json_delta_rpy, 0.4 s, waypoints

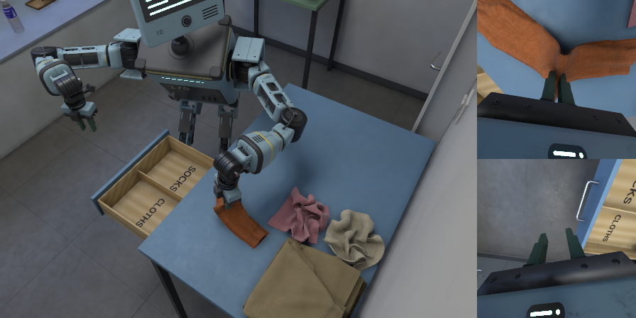R 419 -323 935, 0 0 -100, -1 100 0, 35. L 614 275 861, 5 -5 -100, 77 63 1, 7. Base. Camera 1282 486 1962, -62 -15 -77, -21 98 -3

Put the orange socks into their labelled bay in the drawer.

{"right": {"position": {"x": -0.1, "y": 0.0, "z": -0.1}}, "left": {"position": {"x": -37.4, "y": 17.1, "z": 135.4}, "rotation": {"roll": -15.4, "pitch": -12.3, "yaw": 10.8}, "grip": 0.04}, "base": {"forward": 0.1, "left": -0.1, "turn_left": 0.0}}
